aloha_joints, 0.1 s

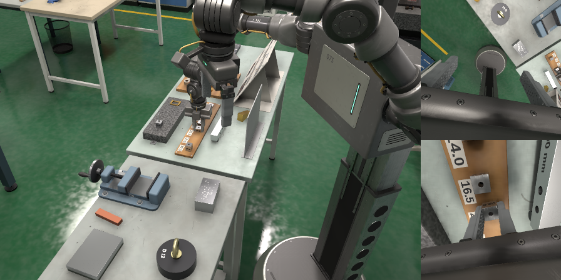R joints 79 66 -122 95 -48 -8 -120, 393 -515 876, 0 0 -100, -84 54 0, 24. L joints 142 -8 -145 55 -84 74 129, 566 126 1443, 0 0 -100, 0 -100 0, 110. Torso joints 887. Base. Camera 824 780 1914, -27 -73 -63, -94 35 1
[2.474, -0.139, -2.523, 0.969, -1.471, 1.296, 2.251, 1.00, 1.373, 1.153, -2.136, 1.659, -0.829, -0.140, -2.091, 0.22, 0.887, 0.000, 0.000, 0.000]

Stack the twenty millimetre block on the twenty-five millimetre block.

[2.475, -0.135, -2.516, 0.972, -1.475, 1.289, 2.251, 1.00, 1.418, 1.178, -2.124, 1.701, -0.884, -0.141, -2.079, 0.01, 0.887, 0.000, 0.000, 0.000]
